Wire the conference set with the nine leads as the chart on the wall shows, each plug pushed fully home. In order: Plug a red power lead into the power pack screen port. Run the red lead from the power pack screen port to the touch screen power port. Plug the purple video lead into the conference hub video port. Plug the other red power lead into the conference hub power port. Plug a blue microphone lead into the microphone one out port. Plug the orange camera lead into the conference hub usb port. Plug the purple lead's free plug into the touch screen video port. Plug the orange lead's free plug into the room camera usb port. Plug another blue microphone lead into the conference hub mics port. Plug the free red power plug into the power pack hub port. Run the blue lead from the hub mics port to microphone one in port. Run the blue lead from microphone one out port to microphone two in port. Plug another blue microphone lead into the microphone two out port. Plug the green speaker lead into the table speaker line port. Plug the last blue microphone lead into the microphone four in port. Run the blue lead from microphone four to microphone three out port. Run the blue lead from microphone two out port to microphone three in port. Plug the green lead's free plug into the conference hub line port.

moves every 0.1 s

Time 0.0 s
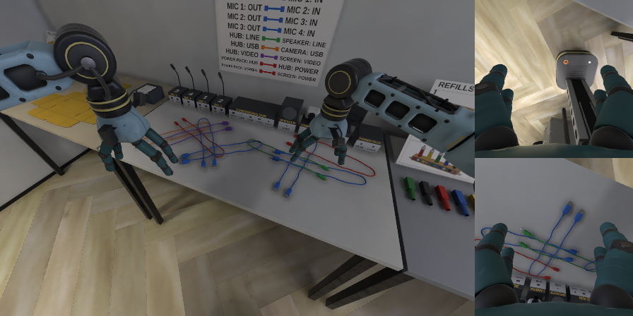C545 R557595347500600500400500510112t519434631i519566631m481566631r481434631e599550283 L447576322500600500600500490112t519566631i519434631m481434631r481566631e387534276 E505545

R500499499t500501500i500499500m500499500r500501500 L500499499t500499500i500501500m500501500r500499500
R502500496t500512500i500488500m500488500r500512500 L499500498t500488500i500512500m500512500r500488500
R505500491 L497502496t500488500r500488500
R509501484t500511499i500489499m500489499r500511499 L493505493500494500500t500489500i500511500m500511500r500489500
R513501477t500511499i500490499m500490499r500510499 L490507490500485500500t500489500i500511500m500511500r500489500
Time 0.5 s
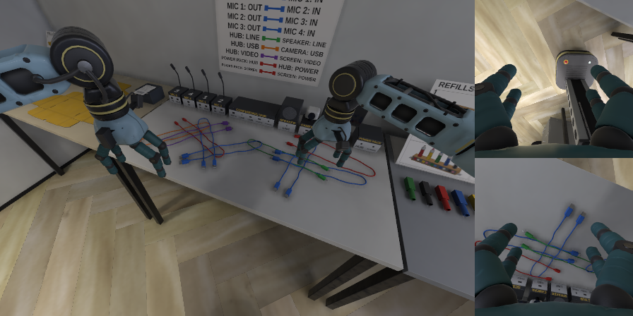C545 R559595345500600500400500510091t519447631i519554631m481554631r481446631e601550281 L446577322500600500600500492092t519554631i519445631m481445631r481555631e386534275 E505545

R516501472t500512500i500489500m500489500r500511500 L487508488500472500500t500489500i500511500m500511500r500489500
R518501468t500513500i500488500m500488500r500512500 L485510486500461500500t500489500i500511500m500511500r500489500
R520501465t500513500i500488500m500488500r500512500 L484511486500453500500t500489500i500511500m500511500r500489500
R521502464t500512500i500488500m500488500r500512500 L483511486500449500500t500489500i500511500m500511500r500489500
R521502464t500512500i500488500m500488500r500512500 L483511486500448500500t500489500i500511500m500511500r500489500
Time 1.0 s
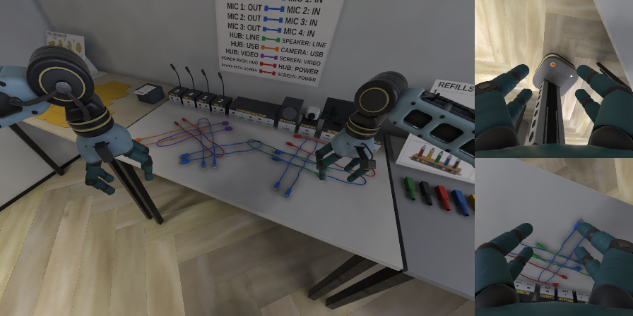C545 R567596330500600501400500510051t519468631i519536631m481536631r481464631e612551271 L438582316501600500585499553055t519534631i519463632m481463632r481537632e381540268 E505545

R521502464t500512500i500488500m500488500r500512500 L484511486500447501500t500488500i500511500m500511500r500489500
R521502464t500505500i500488500m500488500r500512500 L484511486500447501500t500489500i500512500m500512500r500488500
R521502464t500505500i500495500m500495500r500505500 L483511485499447501500t500494500i500507500m500507500r500493500
R521502464i500495500m500495500r500505500 L483511485499448500500t500496499i500506499m500506499r500494499
R521502464t500505499i500494498m500494498r500506498 L483511485500448500500t500496499i500505499m500505499r500495499
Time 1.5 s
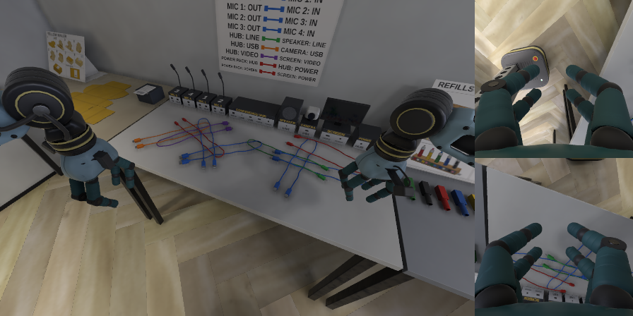C545 R576597315500600501400500510029t519478631i519524631m481524631r481476631e621553256 L431587310500600500522500598030t519522631i519475631m481475631r481525631e376546260 E505545

R521502463t500510497i500484495m500484495r500516495 L483511486500447500500t500492498i500512497m500512497r500488497
R521502464t500499500i500499500m500499500r500501500 L483511486500447500500t500498499i500504499m500504499r500496499
R521502464 L483512486499447500500t500503501i500499501m500499501r500501501
R521502464 L483512486499448501500
R521502464e505499473 L483511486499448501500e497517479
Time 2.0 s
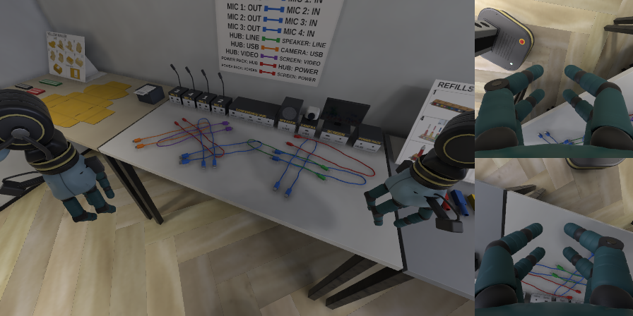C545 R585598300500600501400500510026t519479631i519521631m481521631r481479631e626553239 L423592305500600500446500584026t519521631i519479631m481479631r481521631e373553251 E505545

R521502464e504499455 L483511486500448501500i500499500m500499500r500501500e498519479
R521502464e501499453 L484511486500447500500
R521502463e500499451 L484512486500447500500
R519502465e497501456 L484511486500454500500
R517501469 L485510487499464500500
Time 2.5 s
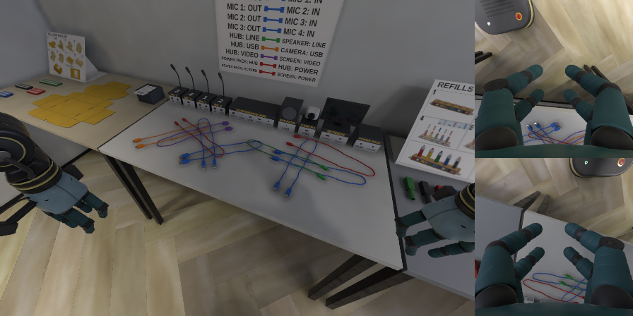C545 R593599286500600501400500510027t519478631i519521631m481521631r481479631e627553219 L416597300500600500403500524027t519522631i519479631m481479631r481521631e373562241 E505545

R514501475 L488508489500477500500
R511501481 L491506492
R508501487 L494504495500496501500
hold
hold
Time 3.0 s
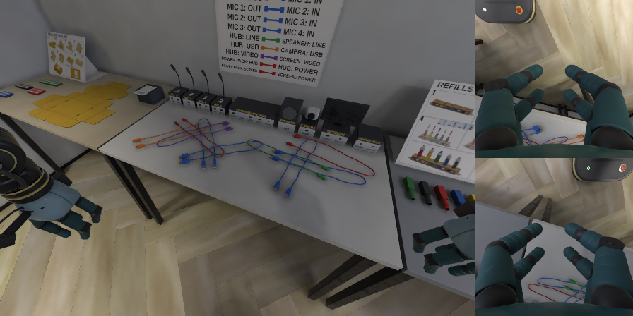C545 R597600279500600500400500510027t519478631i519521631m481521631r481479631e624553208 L413600297500600500400500509027t519522631i519479631m481479631r481521631e373565235 E505545

hold
hold
E495491
E483471
E471451
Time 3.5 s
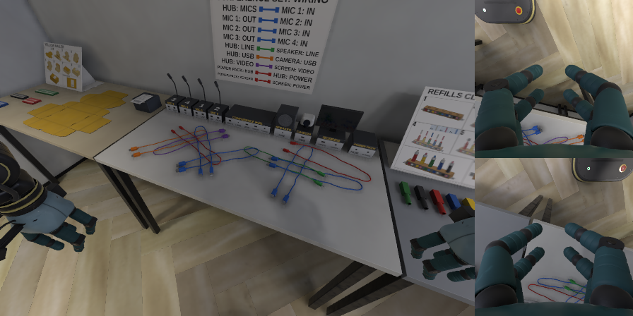C541 R595601282500600500400500506027t519478631i519521631m481521631r481479631e625554212 L411601293500600500400500506027t519522631i519479631m481479631r481521631e373566230 E503541

E468445
E476459
hold
hold
hold
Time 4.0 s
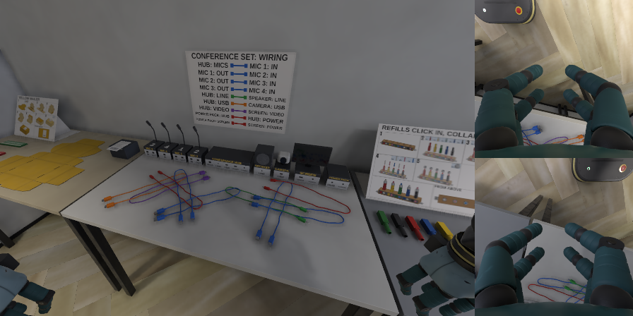C531 R590605290500600500400500496027t519478631i519521631m481521631r481479631e626558223 L405605283500600500400500496027t519522631i519479631m481479631r481521631e374570216 E497532

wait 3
E500502
E502519
E504549
E507580
E509598
